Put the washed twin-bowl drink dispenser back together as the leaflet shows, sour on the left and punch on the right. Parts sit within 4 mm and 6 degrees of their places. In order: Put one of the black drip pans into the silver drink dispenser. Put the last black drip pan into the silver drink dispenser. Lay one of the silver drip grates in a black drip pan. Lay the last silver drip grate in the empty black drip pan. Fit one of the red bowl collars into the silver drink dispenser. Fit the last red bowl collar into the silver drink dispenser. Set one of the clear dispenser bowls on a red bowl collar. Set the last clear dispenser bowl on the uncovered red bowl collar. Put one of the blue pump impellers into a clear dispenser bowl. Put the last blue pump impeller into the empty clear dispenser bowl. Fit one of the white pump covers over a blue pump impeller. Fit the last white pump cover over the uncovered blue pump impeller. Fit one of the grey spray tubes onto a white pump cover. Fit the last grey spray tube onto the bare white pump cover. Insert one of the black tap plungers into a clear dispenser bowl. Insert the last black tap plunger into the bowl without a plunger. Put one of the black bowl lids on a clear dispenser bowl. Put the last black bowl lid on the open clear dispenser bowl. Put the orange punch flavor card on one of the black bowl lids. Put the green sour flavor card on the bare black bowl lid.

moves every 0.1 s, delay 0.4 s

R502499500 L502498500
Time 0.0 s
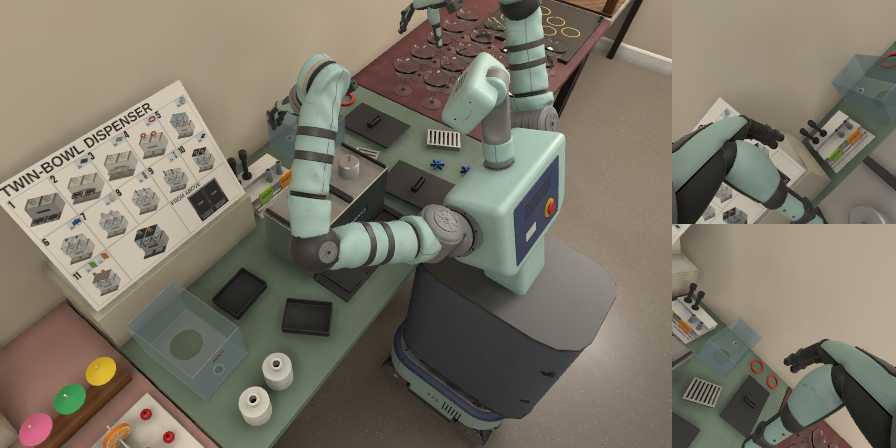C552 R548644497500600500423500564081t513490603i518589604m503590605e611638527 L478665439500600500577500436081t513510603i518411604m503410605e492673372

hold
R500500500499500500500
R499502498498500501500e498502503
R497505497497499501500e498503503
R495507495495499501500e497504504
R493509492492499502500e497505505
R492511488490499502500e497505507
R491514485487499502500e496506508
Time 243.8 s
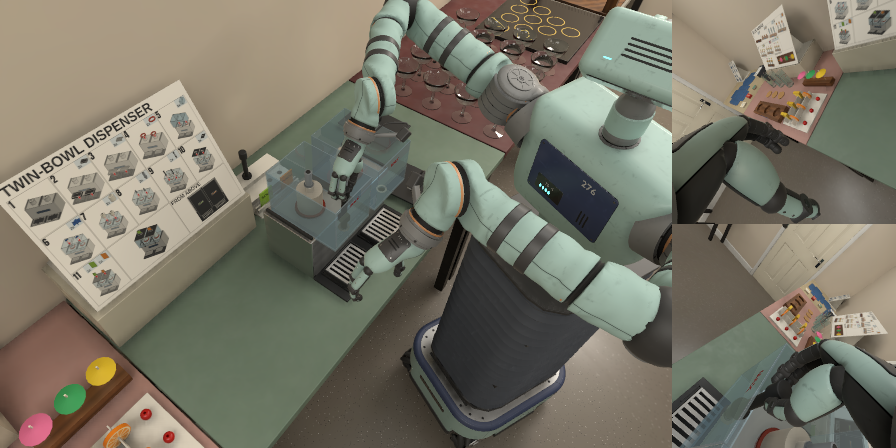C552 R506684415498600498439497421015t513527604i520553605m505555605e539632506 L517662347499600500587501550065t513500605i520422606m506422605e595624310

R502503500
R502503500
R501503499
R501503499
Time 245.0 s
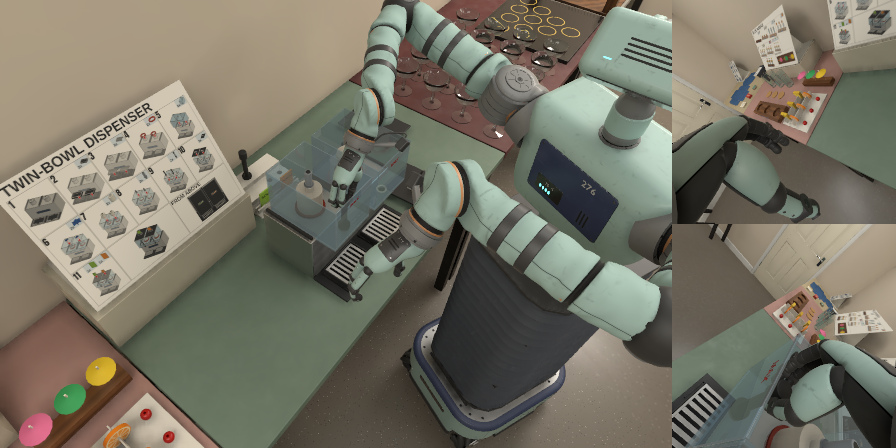C552 R506691415498600498439497421015t513527604i520553605m505555605e538634506 L517662347499600500587501550065t513500605i520422606m506422605e595624310

Rt500506498i500497499m500497499
Rt500501500i500499500m500499500
Rt500499500i500501500m500501500
Rt500499500i500502500m500502500
Rt500498500i500503500m500503500
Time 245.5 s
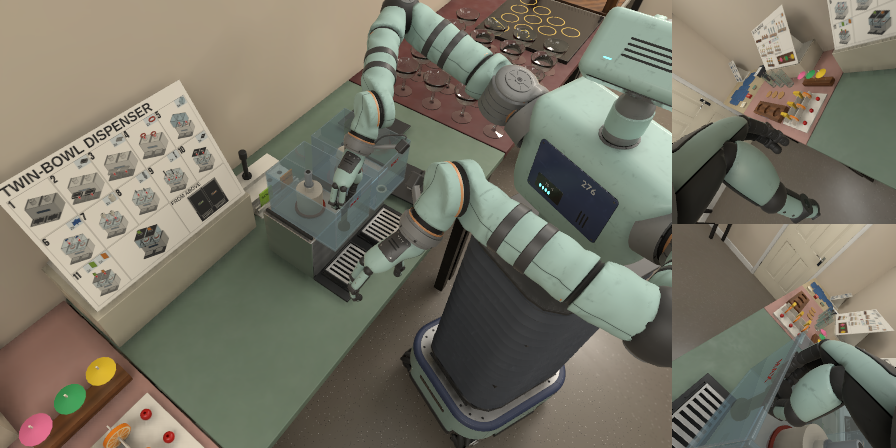C552 R506692415498600498439497421015t513527604i520554605m505555605e537634506 L517662347499600500587501550065t513500605i520422606m506422605e595624310

Rt500498500i500503500m500503500
Rt500497500
Rt500497500
R501499500t500497500i500501500
Ri500501500
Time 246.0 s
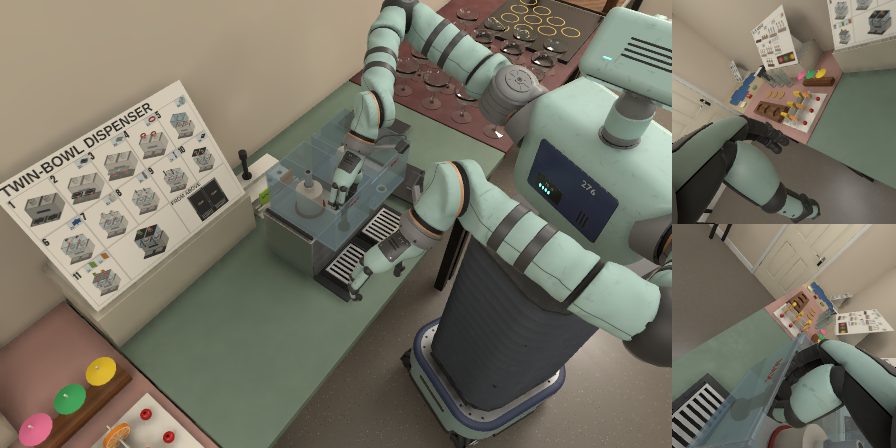C552 R506692415498600498439497421020t513524604i520556605m505557605e537634506 L517662347499600500587501550065t513500605i520422606m506422605e595624310

hold
hold
hold
hold
hold
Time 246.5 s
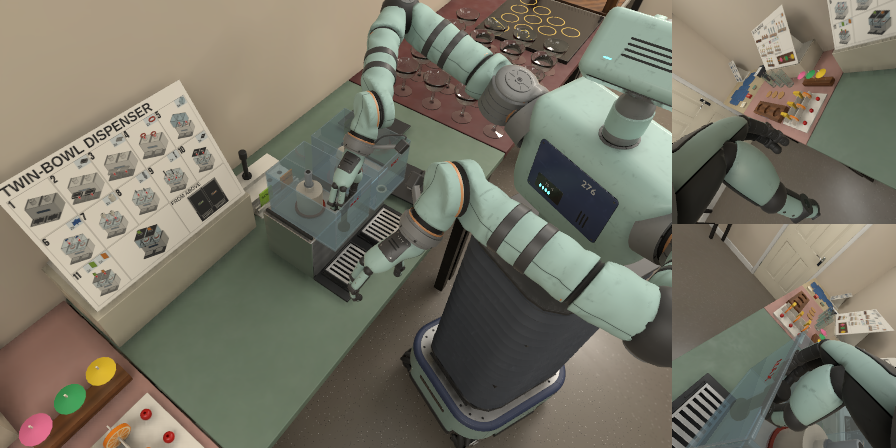C552 R506692415498600498439497421026t512520604i520559605m505559605e537634506 L517662347499600500587501550065t513500605i520422606m506422605e595624310

hold
R502494499
R502486499
R499479499500501500500
R494474498500502500500
R487470499501502500500
R480466500501503500500
R476467504500505500500
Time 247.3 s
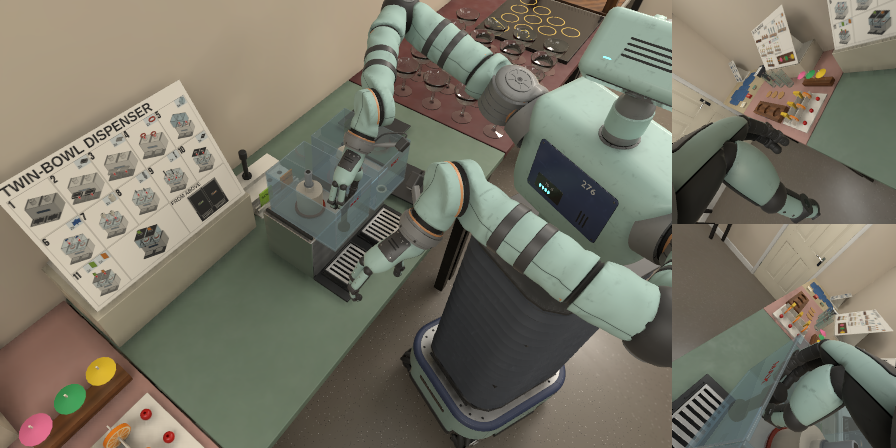C552 R506689415498600498439497421026t512520604i520559605m505559605e538634506 L516662347499600500587501550065t513500605i520422606m506422605e595624310

R474473509500505501500
R470482517500505501500
R466490524500506500500
R464498529501507500500
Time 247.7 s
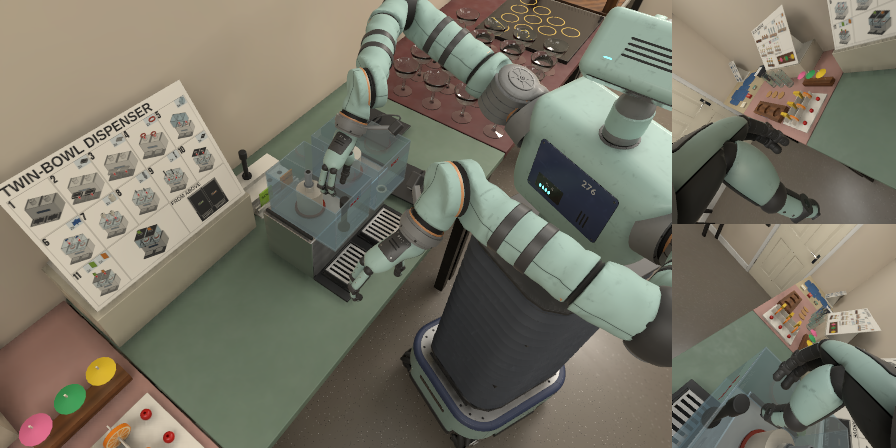C552 R499677415498600499436498423026t512520604i520559605m505559605e538631504 L517662347499600500587501550065t513500605i520422606m506422605e595624310

R463505533501508501500e501502502
R463510535500508501500
R465513536500508500500
R467518537501509500500
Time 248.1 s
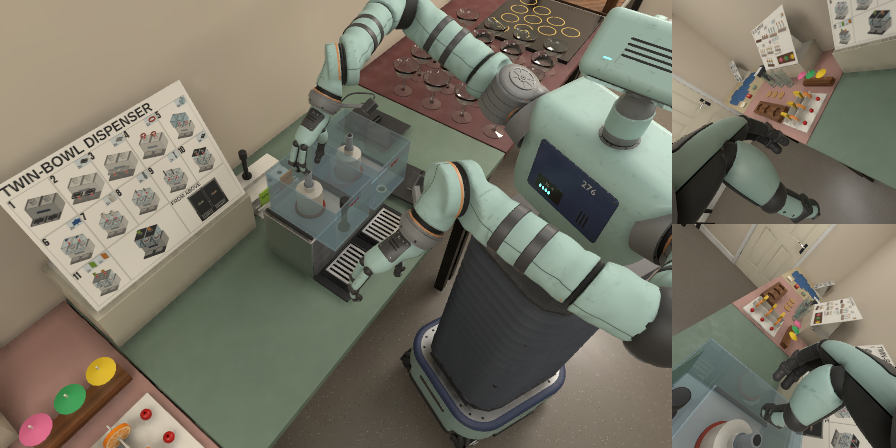C552 R485669422498600498430498429026t512520604i520559605m505559605e538630505 L517662347499600500587501550065t513500605i520422606m506422605e595624310

R469521538501509501500
R471524538501509501500
R474526538501509500500
R477528538501508500500
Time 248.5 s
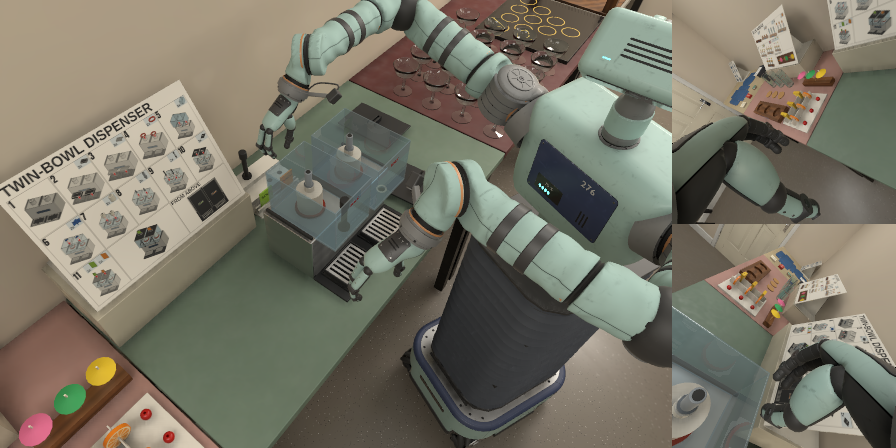C552 R469673438499600499422498437026t512520604i520559605m505559605e538632506 L517662347499600500587501550065t513500605i520422606m506422605e595624310

R479530537500508501500
R481532537500508501500
R482532538501507501500e492512494
R482531536501506500500
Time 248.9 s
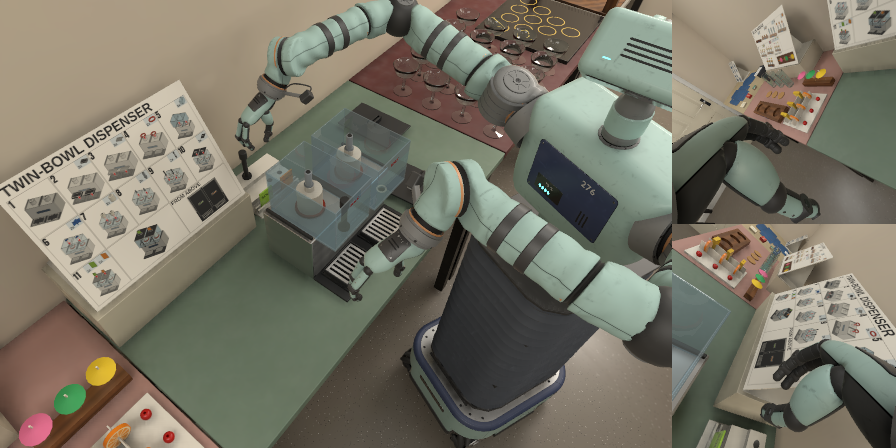C552 R455684455500600500414500448026t512520604i520559605m505559605e537636506 L517662347499600500587501550065t513500605i520422606m506422605e595624310

R482529532501506500500
R485527525501505501500
R491521515500503501500
R497513506
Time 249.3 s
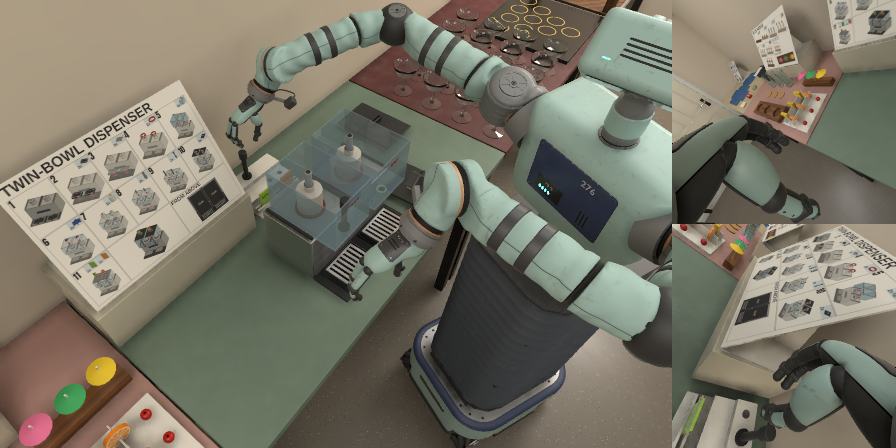C552 R445699472500600500409500458026t512520604i520559605m505559605e535642506 L517662347499600500587501550065t513500605i520422606m506422605e595624310

R501505502
hold
hold
hold
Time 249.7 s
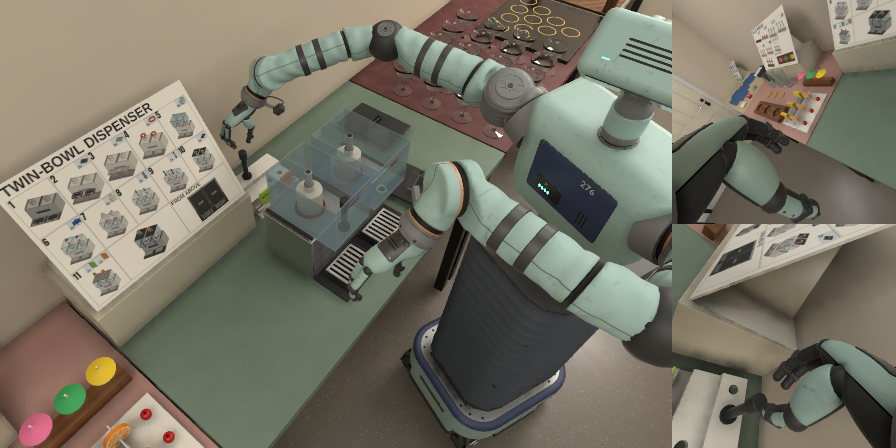C552 R438711483500600500406500465026t512520604i520559605m505559605e531650502 L516662347499600500587501550065t513500605i520422606m506422605e595624310

R501498499
Rt500497500i500502500m500502500
R502503498
R502508497
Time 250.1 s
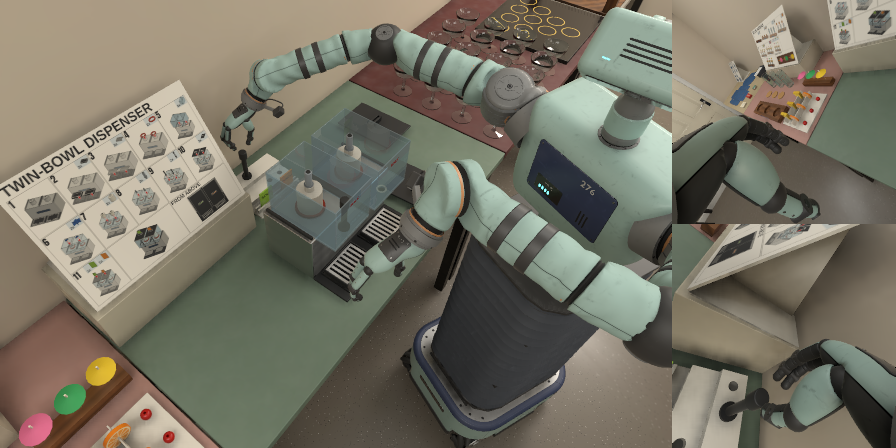C552 R438713484499600500406500465026t512520604i520559605m505559605e530651501 L517662347499600500587501550065t513500605i520422606m506422605e595624310

R502512498
R502515499
R501513499
R501509500
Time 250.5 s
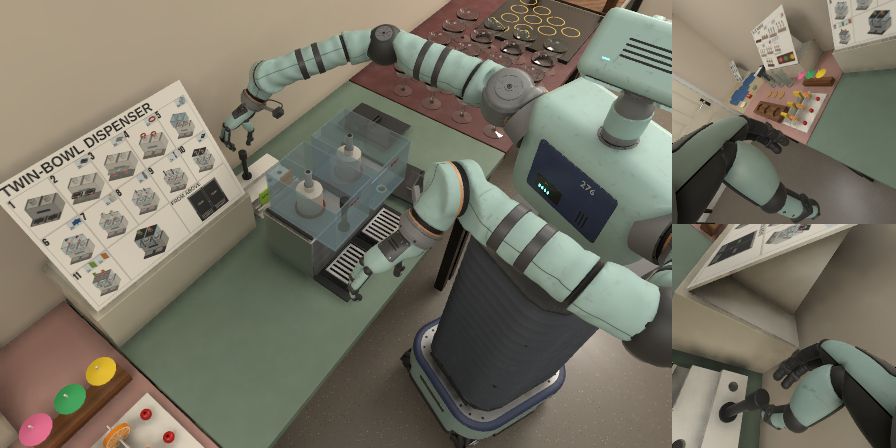C552 R438714484499600500406500465030t512518604i520560605m505560605e530652501 L516662347499600500587501550065t513500605i520422606m506422605e595624310

hold
hold
hold
R502498499
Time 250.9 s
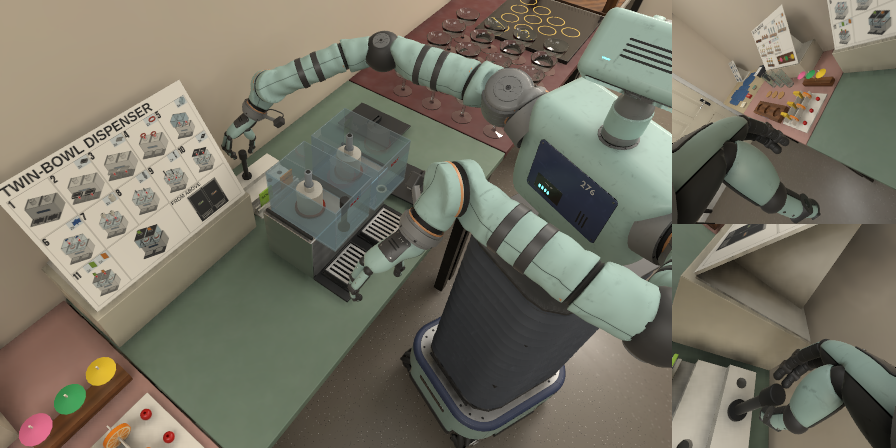C552 R438720483500600500406500465031t512517604i520561605m505561605e529655500 L517662347499600500587501550065t513500605i520422606m506422605e595624310

hold
R502498498
hold
hold
hold
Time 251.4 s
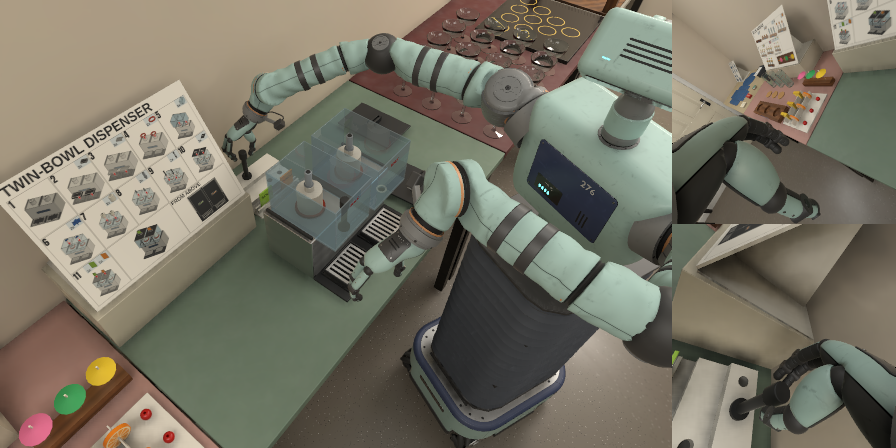C552 R438722483499600500406500465031t512517604i520561605m505561605e529656500 L517662347499600500587501550065t513500605i520422606m506422605e595624310

R502498500t501505500i500495500m500494500
R503498501t501511500i500490500m500489500
Rt500511500i500489500m500489500
Rt500506501i500495500m500494500
Rt500500499i499499500m500498499
Rt501506498i499498499m500496498
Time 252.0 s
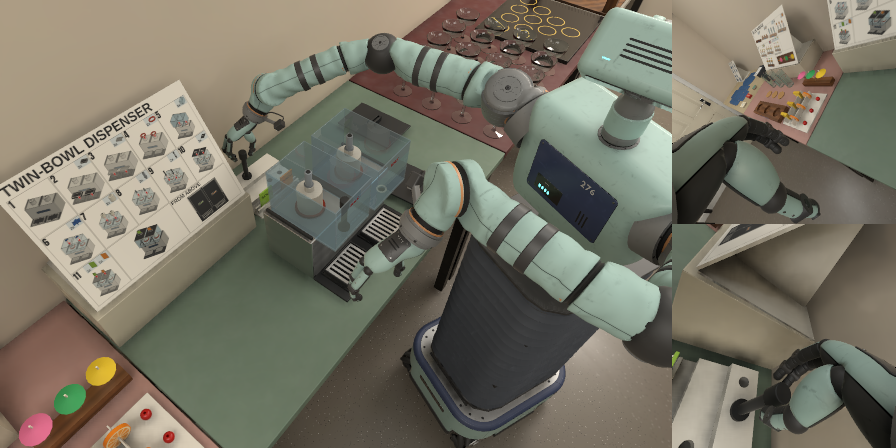C552 R438722483499600500406500465029t512518604i520560605m505560605e529656500 L517662347499600500587501550065t513500605i520422606m506422605e595624310

Rt501512496i499495498m499494497
Rt501514496
Rt501514496i499494498m500493497
hold
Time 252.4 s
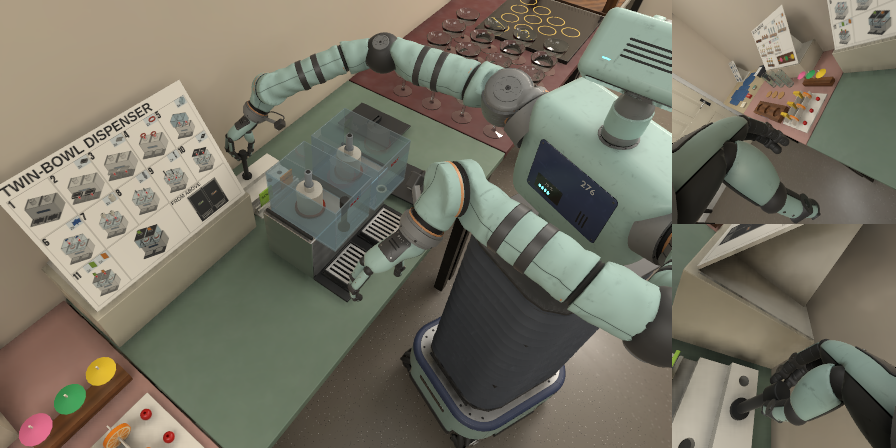C552 R438722483499600500406500465017t513523605i520553606m506553606e529656500 L517662347499600500587501550065t513500605i520422606m506422605e595624310

Ri499493498
R502496500
R501490499
R501483498
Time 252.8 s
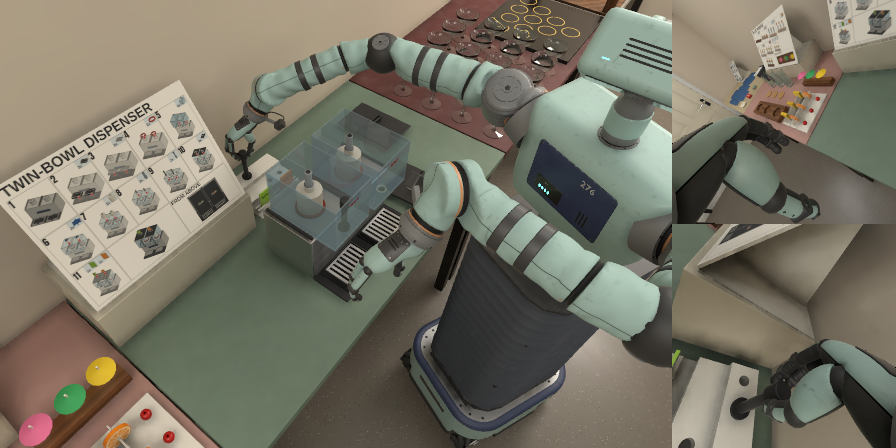C552 R438722483499600500406500465015t513525604i520552605m505552605e529656500 L516662347499600500587501550065t513500605i520422606m506422605e595624310

R501479498
R502475498
R503472495
R503467490
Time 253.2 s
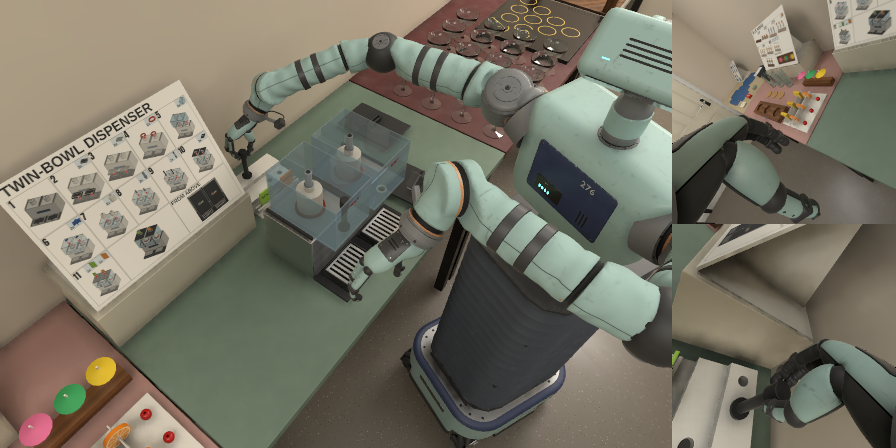C552 R438720483499600500406499465015t513524604i520552605m506552605e529655500 L516662347499600500587501550065t513500605i520422606m506422605e595624310

R507463482500500499500e501480499
R511460474
R514458469
R515459468
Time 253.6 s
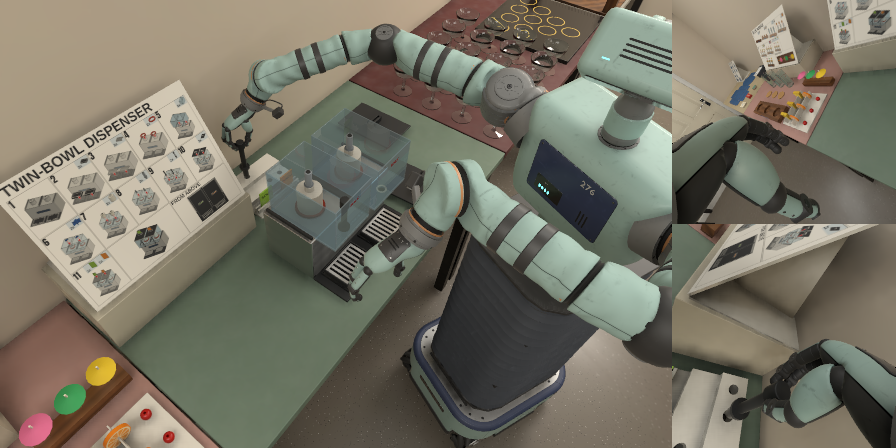C552 R438710482499600500406499465015t513524604i520552605m506552605e531650502 L517662347499600500587501550065t513500605i520422606m506422605e595624310

R514460467500500500500
R512461466
R510461465
R509462464
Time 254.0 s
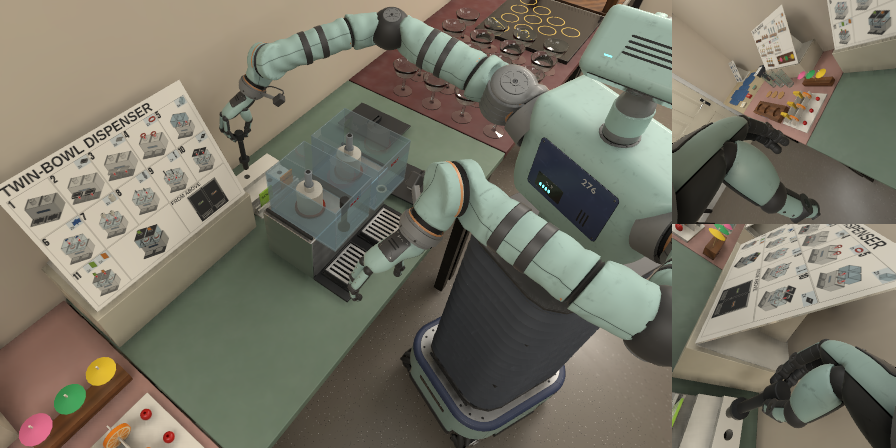C552 R442694472500600500406500465015t513524604i520552605m506552605e533641503 L517662347499600500587501550065t513500605i520422606m506422605e595624310

R509464465
R509467469e494486482
R507474476
R505482484
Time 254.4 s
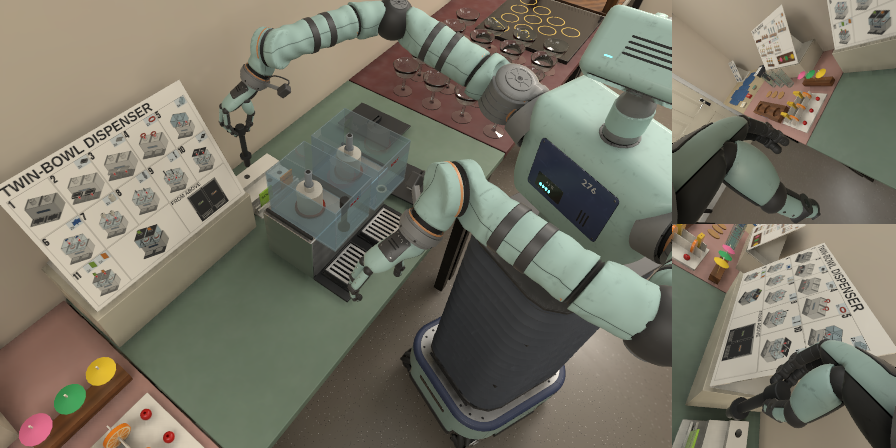C552 R446677457500600500406500465015t513524604i520552605m506552605e533634501 L517662347499600500587501550065t513500605i520422606m506422605e595624310

R504490492
hold
hold
hold
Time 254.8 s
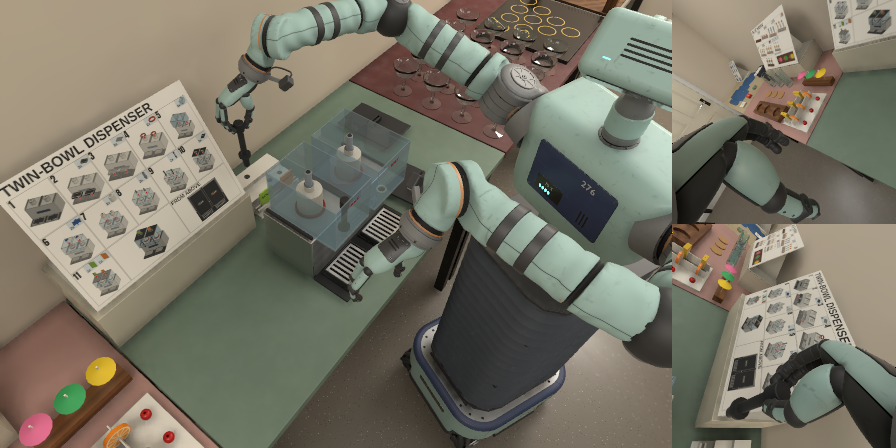C552 R449664444500600500406500465015t513524604i520552605m506552605e531629494 L517662347499600500587501550065t513500605i520422606m506422605e595624310

L509502494
L516506489
R502497499 L524511483
L531514479
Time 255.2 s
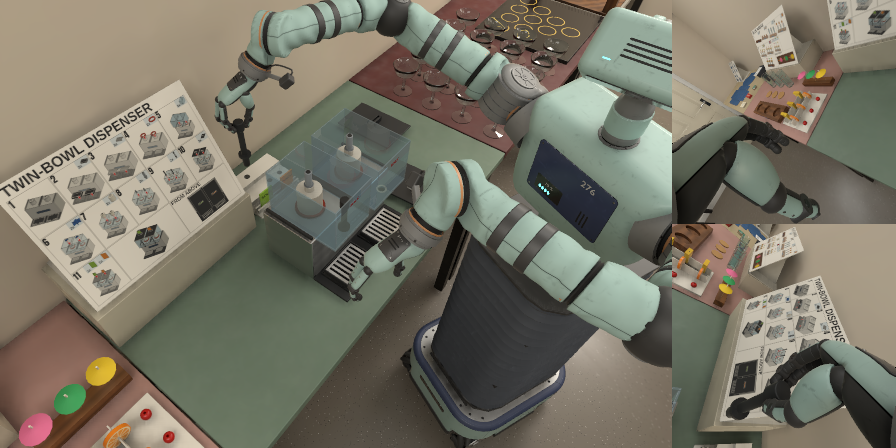C552 R450662442500600500406500465015t513524604i520552605m506552605e531628493 L517662347499600500587501550065t513500605i520422606m506422605e595624310

L535516476
L535517475500500499500
L533516477
L530514479
